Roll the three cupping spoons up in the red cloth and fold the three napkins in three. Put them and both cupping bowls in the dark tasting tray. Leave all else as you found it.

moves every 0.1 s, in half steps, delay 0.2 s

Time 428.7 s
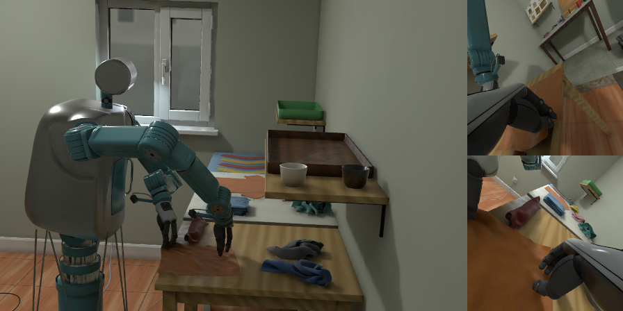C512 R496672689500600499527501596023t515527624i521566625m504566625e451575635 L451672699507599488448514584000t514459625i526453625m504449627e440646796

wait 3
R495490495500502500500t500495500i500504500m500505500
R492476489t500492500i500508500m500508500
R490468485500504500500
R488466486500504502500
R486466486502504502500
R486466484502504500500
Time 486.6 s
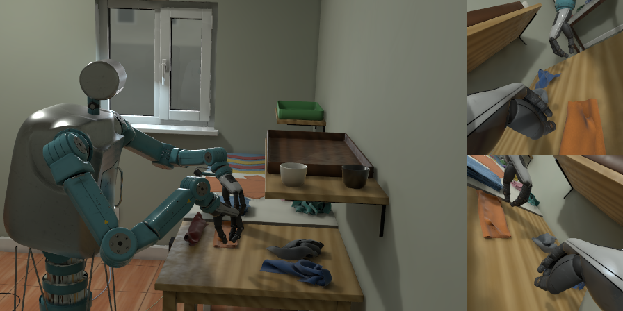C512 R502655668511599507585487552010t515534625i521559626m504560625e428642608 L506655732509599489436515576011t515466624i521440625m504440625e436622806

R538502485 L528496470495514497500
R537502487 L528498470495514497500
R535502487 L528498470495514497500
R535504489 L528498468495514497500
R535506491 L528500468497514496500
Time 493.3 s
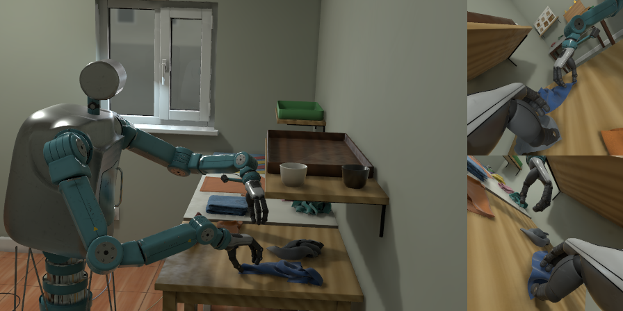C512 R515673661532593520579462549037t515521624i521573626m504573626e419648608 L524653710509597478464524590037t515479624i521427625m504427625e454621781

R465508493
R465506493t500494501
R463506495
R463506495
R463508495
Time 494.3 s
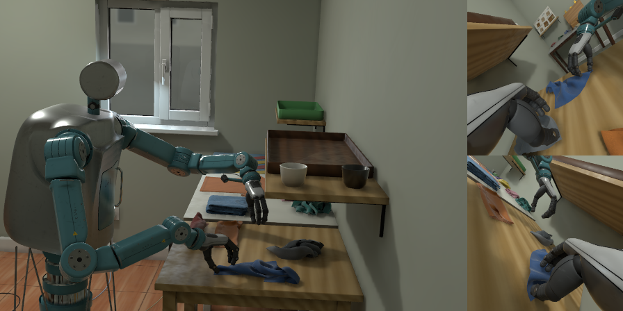C512 R498672658532593520579462548038t515520625i521573626m504573626e403651601 L524653710509597478464524590037t515479624i521427625m504427625e454621781

R465504493t501495500
R465504493
R463504495t501496500
R463506495
R465506495
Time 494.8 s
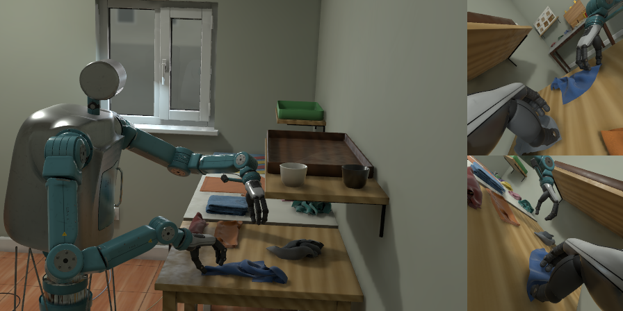C512 R488672657532593520579462549039t515519624i521573626m504573626e395650598 L524653710509597478464524590037t515479624i521427625m504427625e454621781

R465504495t501497501
R465504495
R471504494
hold
hold
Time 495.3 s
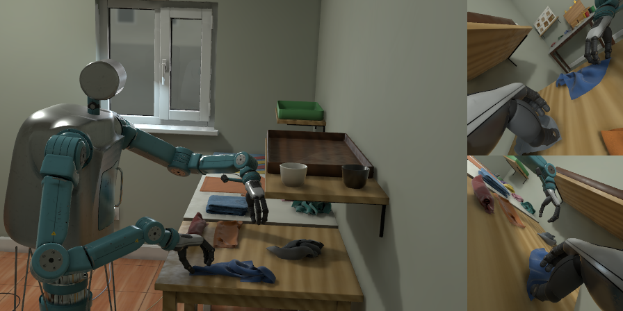C512 R479673656532593520579462549037t515520624i521573626m504573626e386649595 L524653710509597478464524590037t515479624i521427625m504427625e454621781

hold
hold
Rt500497500 L499500490500502498500
L497500480498504498500
L494502469498506500500
L493502465498506500500
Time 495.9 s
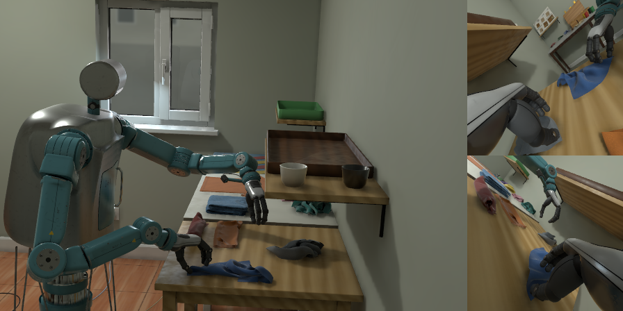C512 R478673655532593520579462549037t516520624i521573626m504573626e384649594 L524653709509597477465525590037t515479624i521427625m504427625e454621780

L492504459496506499500
L494504458496506499500
Rt499497501 L494506458496506499500
L495506460496506499500
L493508463496508499500
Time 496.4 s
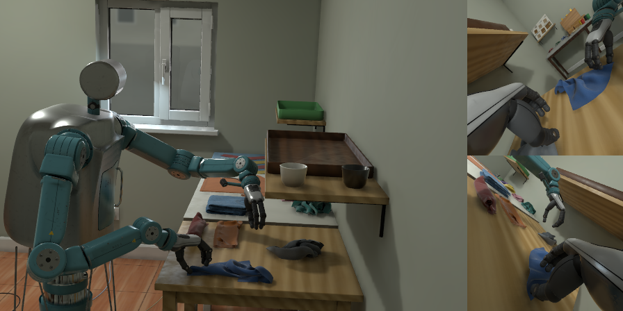C512 R478673655532593520579463549037t516520624i521573626m504573626e384649594 L522654699508596474470527591037t515479624i521427625m504427625e455623775

R500506500t499497500 L493510463498508498500
L493510465498506498500
L493510465496506499500
L496512468496506501500
L496512468496508501500
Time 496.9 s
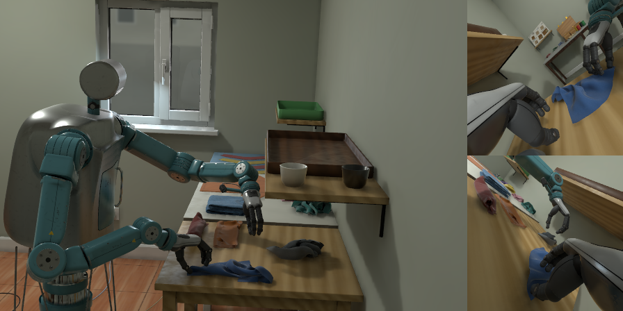C512 R478673655532593520579463549037t515521624i521573626m504573626e384649594 L520656689508595470476531592037t515479624i521427625m504427625e456624768

L494512471496508499500
L494514471496506499500
Rt499496500 L494518473498506498500
L494520473498508498500
L494526475496508501500
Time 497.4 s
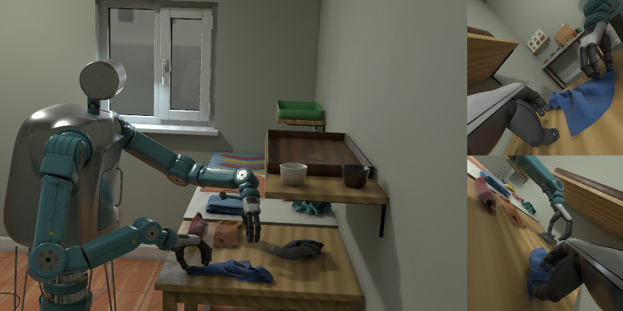C512 R478673655532593520579463549037t515521624i521573626m504573626e384649594 L519659682506594467482534592037t515479624i521427625m504427625e456625761

R500504500 L495530477496506501500
L497532480496506499500
L498530484498506498500
L498528488
L499522492
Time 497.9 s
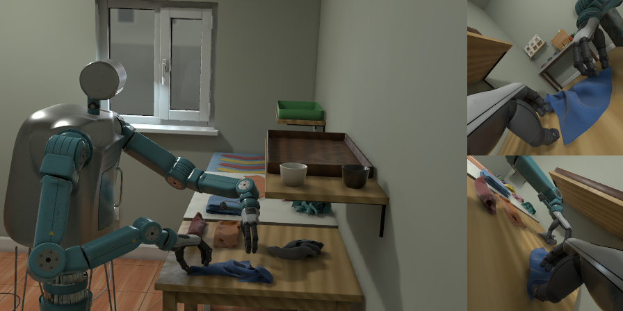C512 R478673655532593520579463549037t515520624i521573626m504573626e384649594 L518666675505593463488537592037t515479624i521427625m504427625e456626753

Rt500497501 L501518496
L502514498
hold
hold
L500502500
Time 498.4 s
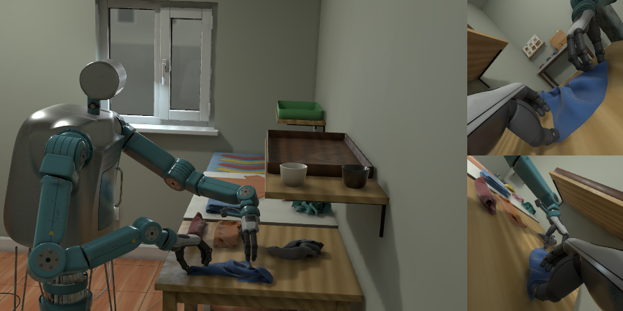C512 R478673655532593520579462549037t515521624i521573626m504573626e384649594 L517671673504593463489537592037t515479624i521427625m504427625e455626749

hold
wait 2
L500502500
L500506500
Rt500496500 L500508500
R500506500 L500506500
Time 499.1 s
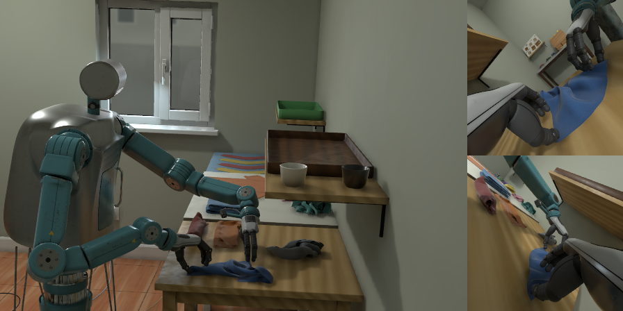C512 R478673655532593520579463549037t515521625i521573626m504573626e384649594 L517672673504593463489537592037t515479624i521427625m504427625e455626748

L500506500
R498506498 L496508503
R495506495 L489508508
R493504493 L484506512
R493504491 L480506515t502504501
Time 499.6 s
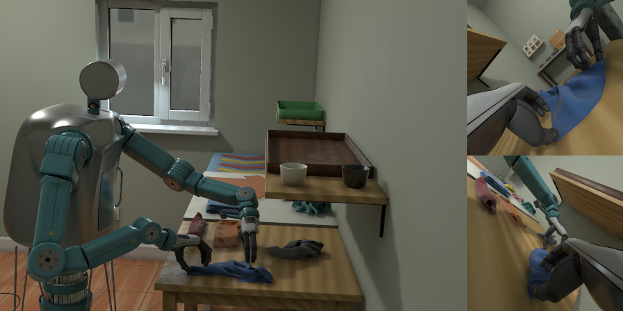C512 R477673655532593520579462549037t515521624i521573626m504573626e384649594 L517673673505593463489537592035t514477624i521427625m504427625e455626748

R493504491 L480506515
R493504491 L478506515t502505501
R493504491 L478506515t502506501
R493506491 L480508517t502507501
R493506491t500495501 L480508517
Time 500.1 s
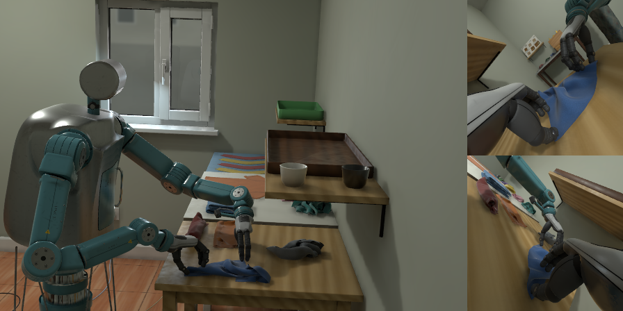C512 R476673653532593520579462549036t515521624i521573626m504573626e382647592 L513673676505593463490537592034t515476624i521427625m504427625e452631756

R493506491 L478508515t502508501
R493504491 L480508515
R493506491 L480508515t502509501
R493506491t500494501 L478508517
R493506491 L478508517t501509501
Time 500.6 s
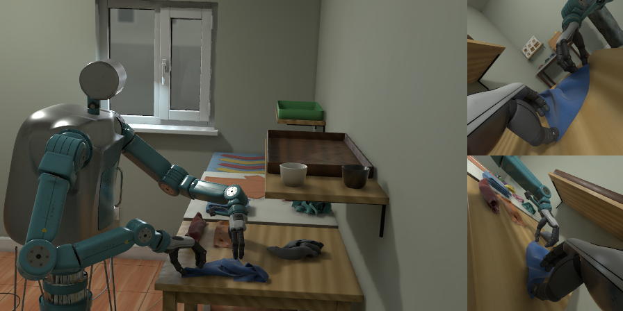C512 R473673651532593520579462548036t515521624i521573626m504573626e380646590 L507673680505593463490537592035t515477624i521427625m504427625e449635762

R493504491t499493501 L478508517
R493504491 L480508515t501509501
R493506491t499493500 L480508515
R493506491 L478508515
R495506491 L482510515
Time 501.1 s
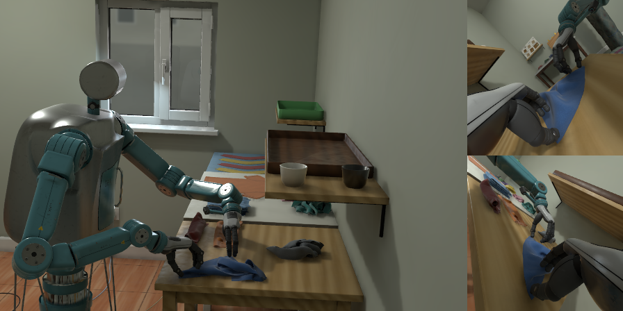C512 R471673649532593520579462548037t515521625i521573626m504573626e378644588 L502673684505593463490537592037t515479624i521427625m504427625e446637769

Lt501508501
hold
hold
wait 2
R500496500 L498500502t501509501
R500486500t499495501 L496490503
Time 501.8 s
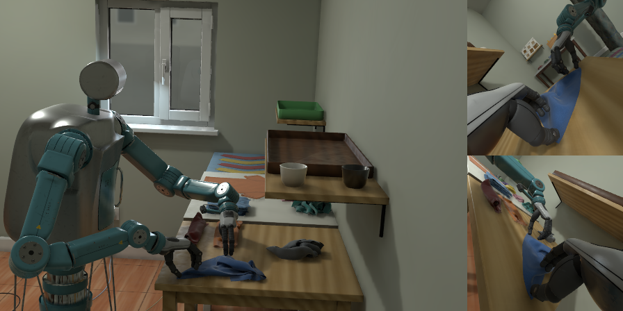C512 R470673648532593520579462548038t515520624i521573626m504573626e376642587 L500673686505593463490537592037t515479624i521427625m504427625e444639772

R502484500496492503500 L498488500504502501500
R500490502493484507500t500503500 L500492498508504501500t500500499
R498496502489480512500t500505500 L499498496512506502500t499494499
R497498505489478512500 L498498498516508502500t499493499
R495498507488476512500 L496498499518508501500
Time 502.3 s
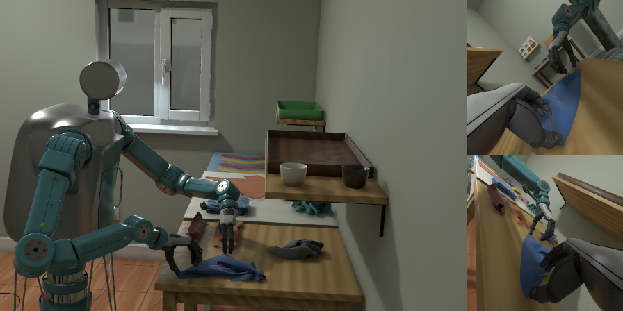C512 R470670648527594518576467555041t515517625i521573626m504573626e380640584 L499671686503594467491533594044t516486625i521427625m504427625e445637772

R493498507488474514500 L498498498516506502500
R493500507488474514500 L497500496516506502500
R495500505489476512500 L495502497516508502500t500499500
R497498505489476512500 L497500496516508502500
R499500504488476514500 L500502498516506502500
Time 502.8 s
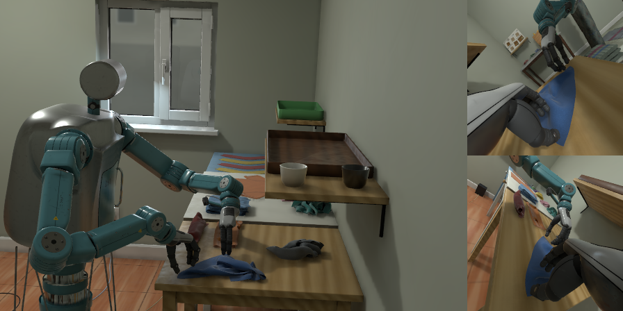C512 R468670650513598512565483574038t515520625i521573626m504573626e393634578 L499671686500598482497518598038t515480624i521427625m504427625e450633769

R501508504488476512500 L500506498516506500500
R501514504487480510500 L500512498516504500500
R500516502489484508500 L500514498514502500500
R500514502493488505500 L500512498510502499500
L500506500
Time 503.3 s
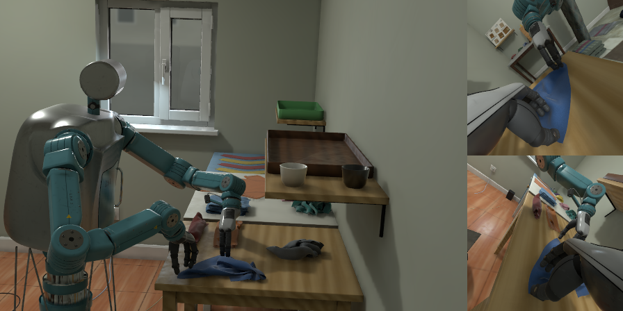C512 R467672650501600502550497587038t515520625i521573626m504573626e403633580 L498673686499600496502504600038t515480624i521427625m504427625e454629764

hold
hold
hold
R500502500 L500502500
R500508500 L500508500
R500514500 L500516500
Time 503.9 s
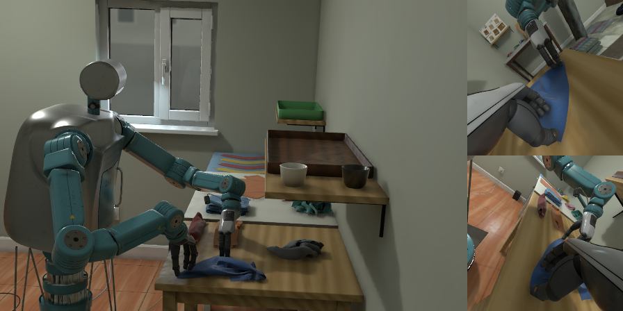C512 R467673650500600500546500589038t515520625i521573626m504573626e405633581 L498674686500600499503501600038t515480624i521427625m504427625e454628763

R500518500 L500518500
R500516500 L500520500
R500516498t500501499 L500518500500500502500
R500514498 L500514502
R500510498i500501500 L500512502t500497500i500501500
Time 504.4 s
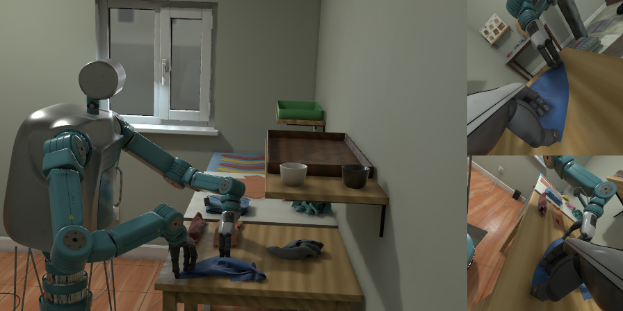C512 R467675650500600500546500589038t515520625i521572626m504573625e405634581 L498675686500600499503501600038t515480624i521428625m504427625e454628762

R500508498t501502500 Lt500493499i500503500m500501500
Rm499501500 L498510502t500491499i500505500m500502500
Rt501502500 L498508502
Rt501502500i500501500 L500508502m500502500
R500506500m500501500 Lt500499500m500502500
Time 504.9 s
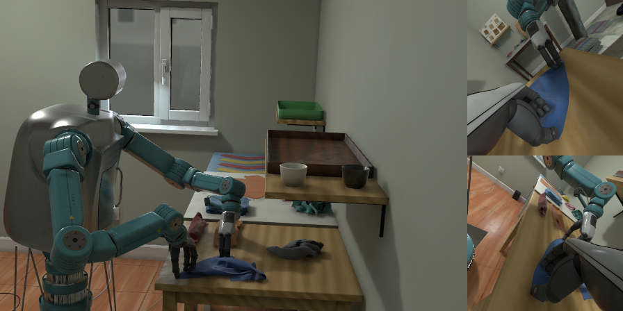C512 R467675650500600501546499589038t515520624i521573625m504573625e405634581 L498675686499600499503501600030t515474623i521430625m504428625e454628762

Rt501503500i500501500 Lt500501500
Lt500502501
hold
hold
Rt500502500 Lm500501500
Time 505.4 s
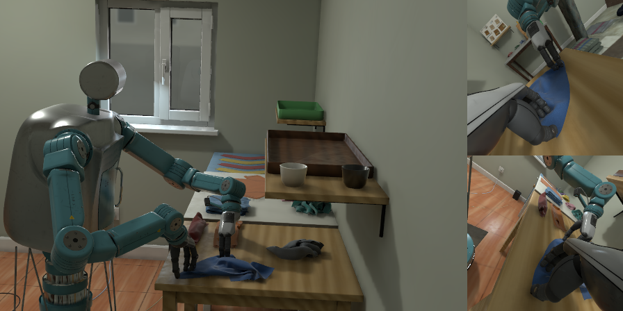C512 R467675650500600500546500589038t515520624i521573625m504573625e405634581 L498675685499600499503501600026t515472623i521432625m504431625e454629762

hold
Rt500504500i500499500m500498500 Lt500501500i500501500m500501500
Rt500505500i500496500m500496500 L500510502t500495499i500505499m500503500
R500506502m500495500 Lt501487497i500510498m500505499
Rt500506500i500496500m500495500 L500510500t501482495i500512497m500507498
R501508504t500506500i500496500m500495500 L500508498i500510497
Ri500496500m500495500 L500508498t501491497i500507498m500504499
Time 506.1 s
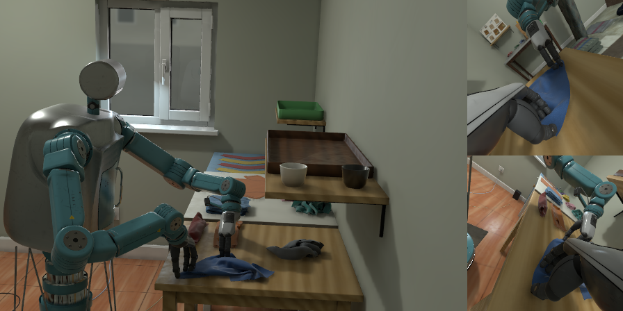C512 R467675650500600500546500589033t515522625i521570625m504570625e405634581 L498675686499600499503501600017t516468623i521437624m504434624e454629762

R503506504t500508499i500496500m500495500 Lm500503500
R503506504t500509499i500496500m500495500 L500508498t501494498i499505499m500503500
Ri500496500m500495500 L500510498t501493498i499506499m500503500
R501506504t500506500i500496500m500495500 L500510498t501492497i499507498m500503500
Rt500505500i500496500m500495500 Lt501491497i500507498m500503500
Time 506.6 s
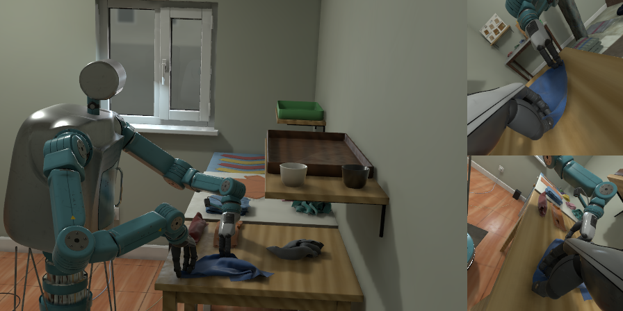C512 R468675651500600500546500589021t515527625i521565625m504562625e406634582 L498676685499600499503501600000t516458620i521444623m504441623e454629761

R501508504t500506500i500496500m500495500 L500510498t501490497i500508498m500503500
R503508504t500507499i500495500m500495500
R503508504t500509499i500495500m500495500 L500510498t501489496i499509497m500503499
Rt500509499i500495500m500494500 L500510498t501488496m500504499
R500506502t500507499i500495500m500494500
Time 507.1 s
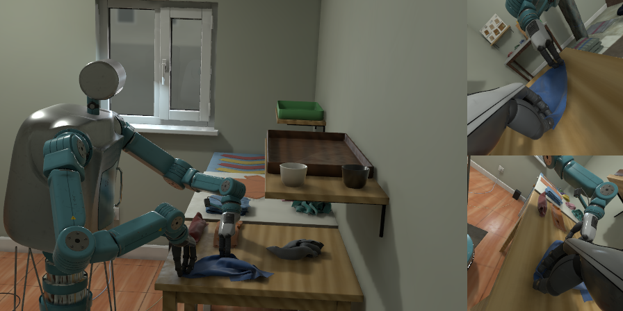C512 R468675651500600500546500589012t515530625i521559625m504555625e406635582 L498676684499600499503501600000t516459621i521445623m504443624e454628761

Rt500507500i500495500m500495500
Rt501508499i500494499 L500508500t501487495i500510497
R500508500t501503499i500494498m501499499
Rt501513496i499494498m501495498 Lt501486495m500504499
Rt502520493i499490496m501493496 Li499510496
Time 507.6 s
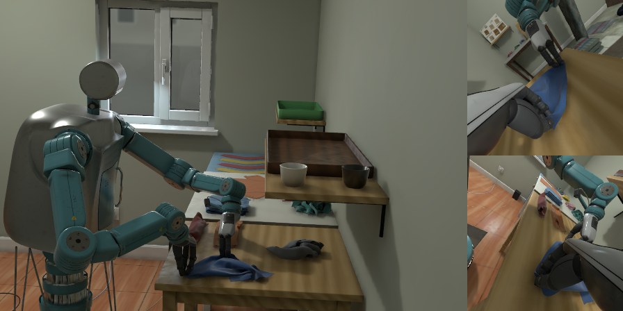C512 R468675652500600500546500589000t514536626i521552626m504549626e406635582 L498675684499600499503501600000t516459622i521445624m504445624e454628760

Rt503527490i498486494m501491495 Lt501485494
Li499511496m501504498
Lt501484494
hold
hold
L498508502m500504498
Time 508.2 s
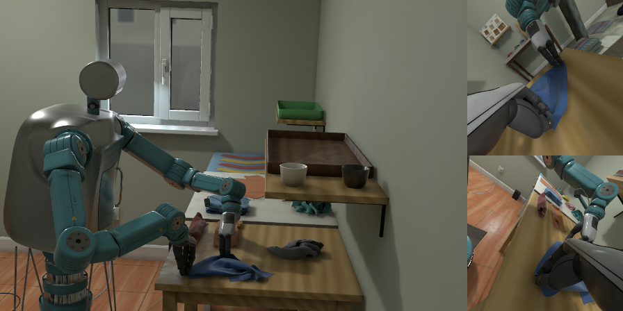C512 R468675652500600500546500589000t514538625i518551625m506548626e406635582 L498675684499600499503501600000t516459623i521446625m504446624e454628760

R500498498 L498500502
R498486498 L498488500
R500474500 L500474500i499512495
R500466500 L500466500500498500500
R504466497502500500500 L500466502498496500500m500503499
R507466495 L501468504498494498500
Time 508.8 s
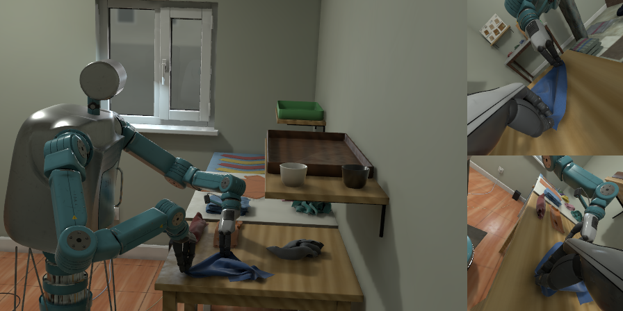C512 R468671652500600500546500589000t514538625i518551626m506548626e407634582 L498672684499600499502501600000t516459623i520445625m504447623e455628761

R511468492502500500500 L501468504498494498500
R515470492504500497500 L501468504498494500500t502484494i500513495
R513476492 L500474502498494500500
R511482492 L500482502m500503499
R505490495 Lt502484493
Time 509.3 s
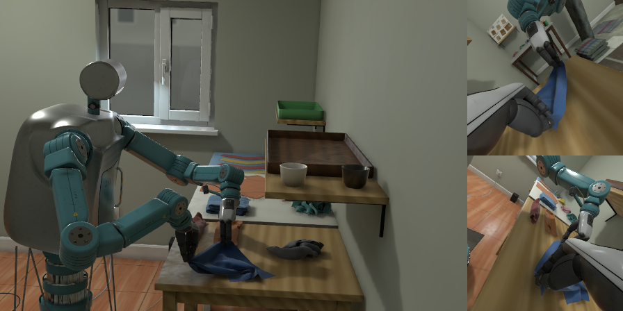C512 R471663650501600503546497589000t514538625i518551626m506548626e409631580 L498663685500600497497503600000t515458623i520445625m504447623e456626764

Lm500504498
hold
Lt502484493
hold
L500500500
hold
R500502502
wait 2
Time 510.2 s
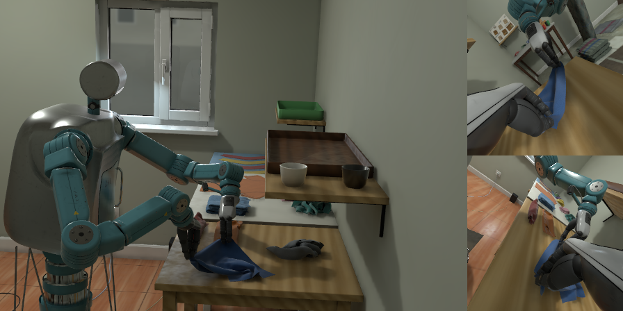C512 R472661650501600503546497589000t514538625i518551626m506548626e410630580 L498662685500600497496503600000t516458623i520444625m504448623e456625765

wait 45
R506490497 L502490502500496500500
R513480494502498500500 L503480504498492498500
R521470493502496500500 L505470507498490498500
R525464492502494500500 L505464509498488500500
R529460490502494500500 L507458507498486500500
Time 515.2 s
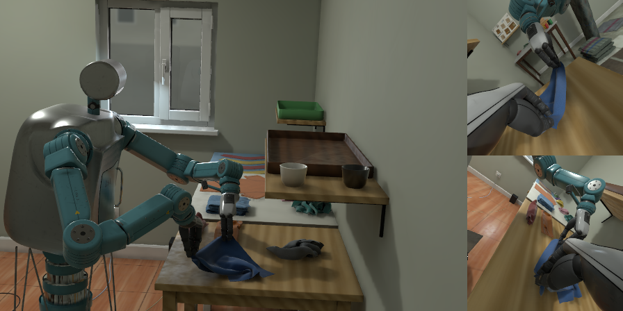C512 R474658649502600503545496589000t514538625i518551626m506548626e412630580 L498659685501600496493504600000t516458623i520444625m504448623e456625766

R529458490502496498500 L507456507498486500500
R529456492504496497500 L507454509498486498500
R527456492504494499500 L505454509498486498500
R527456492502494500500 L505456509498486500500
R527456494502494500500 L505454507496484501500
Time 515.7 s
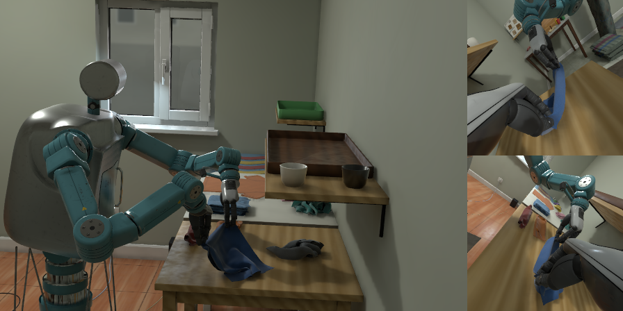C512 R480649647502600506542494591000t514538625i518551626m506549626e418626581 L500649687501600495482506598000t516458623i520444625m504448623e457622769

R530454496502496498500 L507454507496484499500
R528454496502496498500 L505454509498486498500
R528454496502496500500 L505454509498486500500
R526454496502496500500 L505454507498486500500
R528454496502496498500 L505454507498486498500
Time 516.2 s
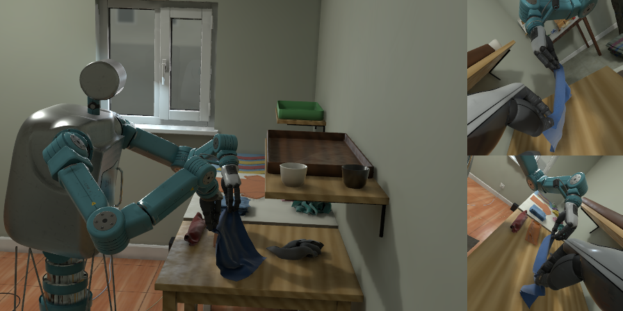C512 R488636646503600508536491593000t514538625i518551626m506549626e427622584 L502636689503600492467509594000t515458623i520444625m504448623e458618771

R526454496502496498500 L505454505498486498500
R526454496502496500500 L505454505498484498500
R526454498502498500500 L505454507498484498500
R526456498502498500500 L505454507498486498500
R524460497502498498500 L505458505498488498500e509474505
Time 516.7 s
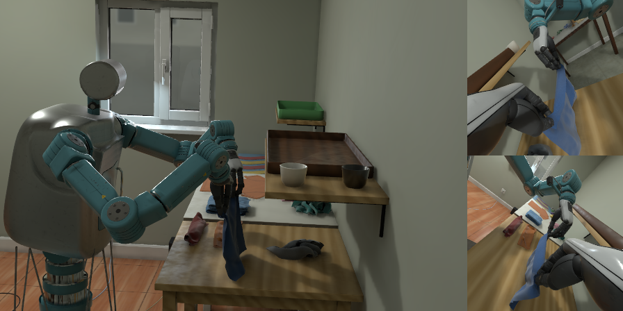C512 R495623646503599511533489594000t514538625i518551626m506550626e435616588 L503623691506599490455511588000t515458623i520444625m504448623e460614772

R520464497502498498500 L503464504498488498500
R516470498502498500500 L503470506500490500500
R512476498 L503476506500492500500
R510484497 L503482504
R506492497 L500490502500498500500
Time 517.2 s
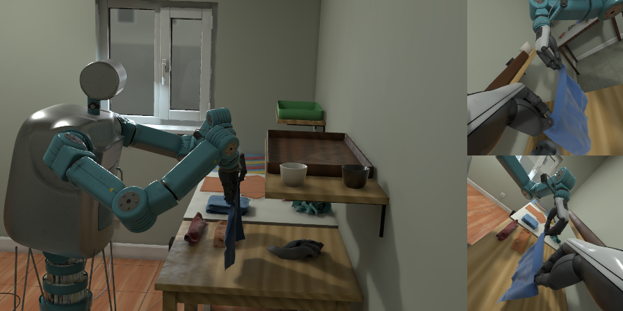C512 R500614646503599513530487594000t514538625i518551626m506550627e442610591 L504614692508599489446513583000t515458623i520444625m504448623e462608773

hold
hold
hold
hold
hold
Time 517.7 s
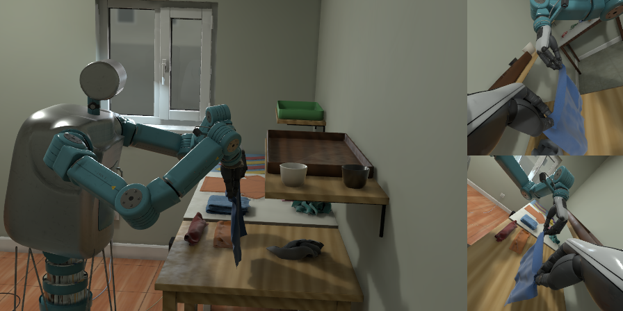C512 R502612646503599513530486594000t514539625i518551626m506550627e443608592 L504612692508599489444513582000t515458623i520444625m504448623e463606772

hold
hold
hold
hold
hold
